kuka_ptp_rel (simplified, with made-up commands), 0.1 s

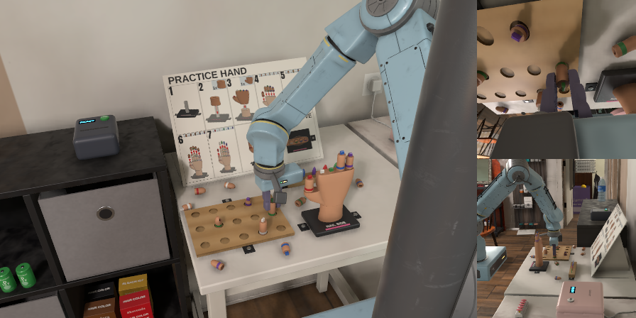R joints 19 43 43 121 -64 43 45, 480 96 40, 0 -1 -100, 10 -99 1, 16. Torso joints 472. Base. Camera -216 359 608, 83 -23 -51, -28 -96 -3

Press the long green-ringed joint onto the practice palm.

GRIP(9.5)
